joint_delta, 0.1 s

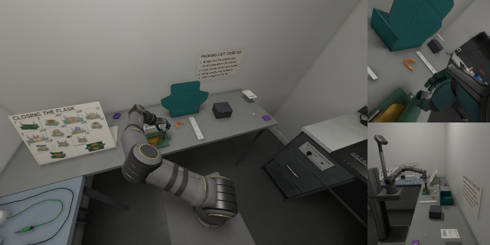R joints -64 59 -62 81 14 72 97, 509 102 111, 0 -1 -100, 5 -100 1, 30, tips 12 18 105, 18 60 105, 4 60 105. Torso joints 584. Base. Camera 14 135 704, 63 -21 -74, -32 -95 0

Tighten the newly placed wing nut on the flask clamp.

R496482489495489517491499t501501500i500500500m500499500
